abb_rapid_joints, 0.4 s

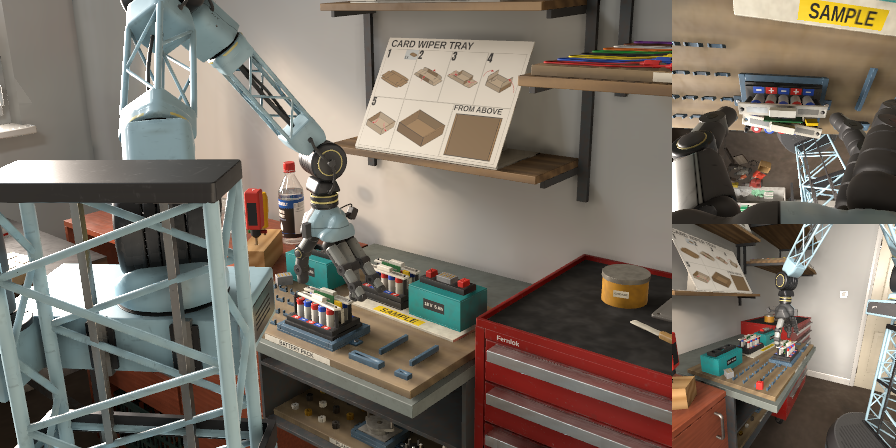R joints -21 49 -42 116 55 38 67, 631 -119 988, 0 1 -100, -56 -83 0, 130, tips 0 -78 176, 30 123 159, 0 75 178, -30 124 157. Torso joints 667. Base. Camera -934 -416 1633, 94 16 -31, 16 -99 -4
MoveAbsJ [-21.2,48.6,-41.9,115.6,54.8,38.2,66.5], vmax, fine, tool0;
g_MoveTo 130.1;
Set_thumb [0.0,-77.9,176.1];
Set_index [30.3,122.9,158.7];
Set_middle [0.0,75.4,178.2];
Set_ring [-30.3,124.2,157.4];
Set_torso [667.1];
Set_base [0.0,0.0,0.0];

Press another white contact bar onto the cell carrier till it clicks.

MoveAbsJ [-21.4,48.5,-42.1,115.6,54.5,38.4,66.7], vmax, fine, tool0;
g_MoveTo 104.5;
Set_thumb [0.0,-67.8,176.2];
Set_index [30.3,124.6,157.5];
Set_middle [0.0,57.7,178.0];
Set_ring [-30.3,124.4,157.2];
